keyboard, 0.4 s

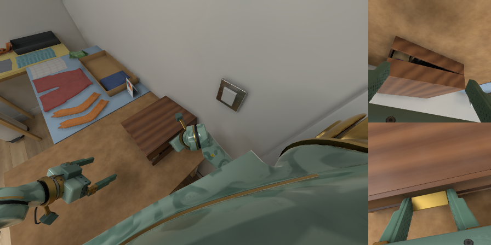R -34 513 263, -37 84 40, 73 0 68, 50. L -300 460 116, 32 76 56, -87 0 50, 110. Base. Camera 619, 0 82 57, 100 0 0

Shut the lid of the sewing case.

R> d1 f9 s1 k1 l1 x5
